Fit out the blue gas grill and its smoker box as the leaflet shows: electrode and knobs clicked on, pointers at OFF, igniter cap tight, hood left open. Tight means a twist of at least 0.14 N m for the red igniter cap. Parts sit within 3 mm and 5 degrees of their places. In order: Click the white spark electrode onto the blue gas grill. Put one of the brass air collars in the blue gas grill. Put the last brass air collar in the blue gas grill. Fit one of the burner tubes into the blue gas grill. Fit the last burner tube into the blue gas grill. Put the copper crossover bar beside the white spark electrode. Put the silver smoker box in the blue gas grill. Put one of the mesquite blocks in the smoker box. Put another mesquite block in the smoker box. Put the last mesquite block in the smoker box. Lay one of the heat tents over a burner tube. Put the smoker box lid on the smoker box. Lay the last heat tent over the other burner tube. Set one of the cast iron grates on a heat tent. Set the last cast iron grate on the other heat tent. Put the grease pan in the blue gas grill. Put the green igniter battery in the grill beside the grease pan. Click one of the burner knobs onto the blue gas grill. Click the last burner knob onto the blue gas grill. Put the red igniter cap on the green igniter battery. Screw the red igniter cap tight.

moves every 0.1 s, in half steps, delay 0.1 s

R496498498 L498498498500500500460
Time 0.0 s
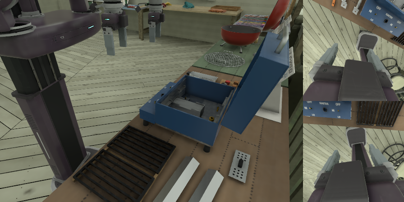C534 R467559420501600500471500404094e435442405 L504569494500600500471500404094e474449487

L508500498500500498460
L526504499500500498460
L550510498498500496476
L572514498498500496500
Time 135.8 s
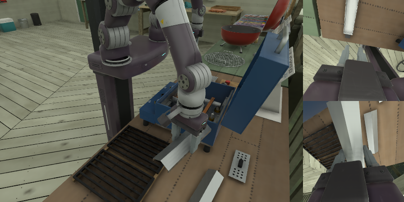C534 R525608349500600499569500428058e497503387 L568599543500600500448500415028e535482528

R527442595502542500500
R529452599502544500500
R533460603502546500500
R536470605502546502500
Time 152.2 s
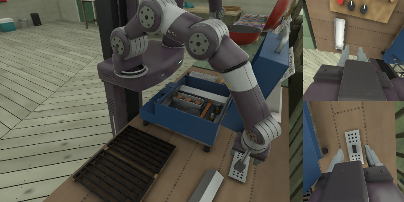C534 R583636356521591535586500448053e534534366 L586599517500600500448500415028e553482502

R502518500
R500524500
R500528500
R498530500
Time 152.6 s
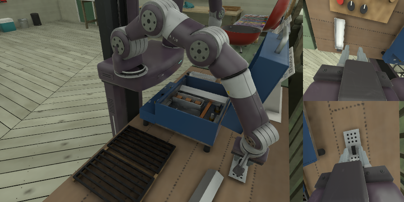C534 R584641356521591535586501448032e535538366 L586599517500600500448500415028e553482502

R498526502
R498514500
hold
hold
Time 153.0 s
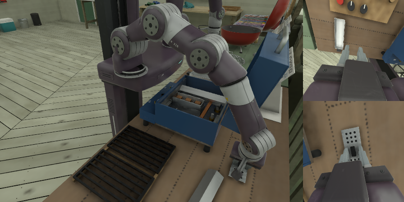C534 R584646356521591535586500448032e535543366 L586599517500600500448500415028e553482502

R498500500500500500468
hold
hold
hold
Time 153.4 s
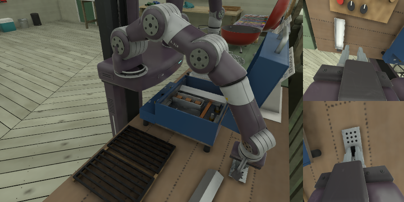C534 R584646356521591535586500448013e535543366 L586599517500600500448500415028e553482502

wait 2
R498484502
R494466500500504500500
R476446489500524500500
R455434476500544500500
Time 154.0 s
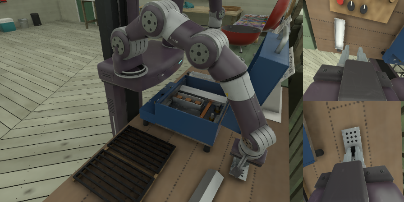C534 R583642356522591534584500445013e535540366 L586599517500600500448500415028e553482502

R435436470500556500500
R427442470500562502500
R431450474502562502500
R441456480502560502500
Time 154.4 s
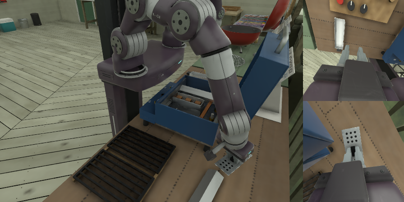C534 R570629350535591521553499415013e523522366 L586599517500600500448500415028e553482502

R456468487500548502500
R472476491500532502500
R486488496500518500500
R494496498500506500500
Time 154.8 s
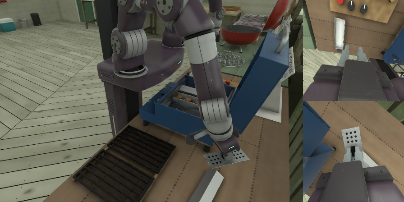C534 R562622347540591510525500403013e515513370 L586599517500600500448500415028e553482502

R498498500
hold
hold
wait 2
R500498502
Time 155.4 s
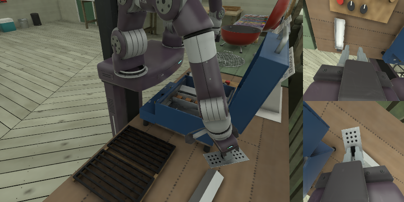C534 R562622347540591509524500403013e514512370 L586599517500600500448500415028e553482502

hold
hold
hold
B497497500
B489490500
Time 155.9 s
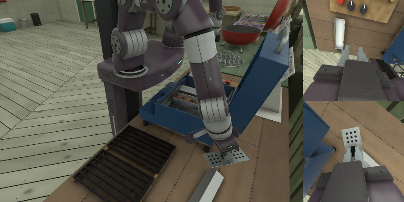C534 R562622347540591509524500403013e514512370 L586599517500600500448500415028e553482502

R496496500 B479480500
B469471500
B461464500
B458461500
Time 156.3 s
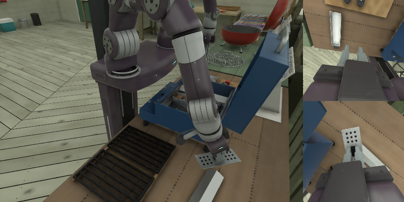C534 R551622345539592509524500403013e503512368 L576599515499600500448499415028e541482499

B459461500
B464466500
B471473500
B481483500
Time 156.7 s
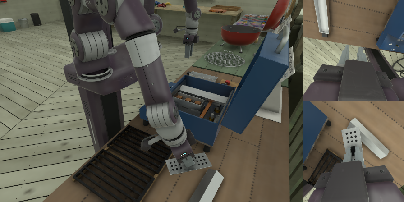C534 R527622340540591510524500403013e480512363 L551598510500600500448500415028e519482495

B492493500
hold
hold
hold
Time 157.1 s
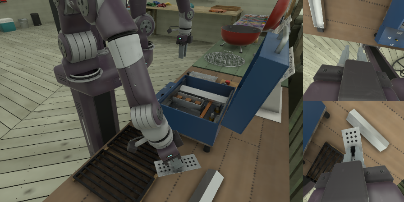C534 R521622339540591509524500403013e474512362 L545599509500600500448500415028e512482494

hold
hold
hold
hold
